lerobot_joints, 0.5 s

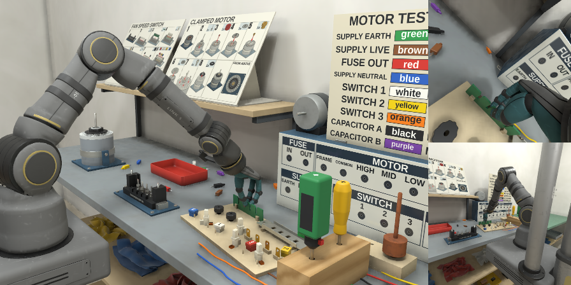R joints -14 35 -30 104 69 16 -60, 568 -80 41, 0 0 -100, 99 -14 0, 0, tips 13 33 104, 20 44 105, 5 44 104. Torso joints 502. Base. Camera -135 -810 442, 61 76 -23, 78 -63 0
{"j1.pos": -13.6, "j2.pos": 35.5, "j3.pos": -29.6, "j4.pos": 103.8, "j5.pos": 69.1, "j6.pos": 16.0, "j7.pos": -60.3, "grip.pos": 0, "thumb_x.pos": 12.9, "thumb_y.pos": 32.9, "thumb_z.pos": 103.6, "index_x.pos": 19.8, "index_y.pos": 44.0, "index_z.pos": 105.4, "middle_x.pos": 4.9, "middle_y.pos": 44.5, "middle_z.pos": 104.3, "t1.pos": 502.1, "forward.pos": 0.0, "left.pos": 0.0, "turn_left.pos": 0.0}

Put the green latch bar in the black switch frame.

{"j1.pos": -23.7, "j2.pos": 29.6, "j3.pos": -38.8, "j4.pos": 106.5, "j5.pos": 58.8, "j6.pos": 19.6, "j7.pos": -48.5, "grip.pos": 0, "thumb_x.pos": 13.9, "thumb_y.pos": 43.6, "thumb_z.pos": 99.6, "index_x.pos": 18.1, "index_y.pos": 37.0, "index_z.pos": 102.6, "middle_x.pos": 4.7, "middle_y.pos": 40.7, "middle_z.pos": 102.5, "t1.pos": 502.1, "forward.pos": 0.0, "left.pos": 0.2, "turn_left.pos": 0.0}
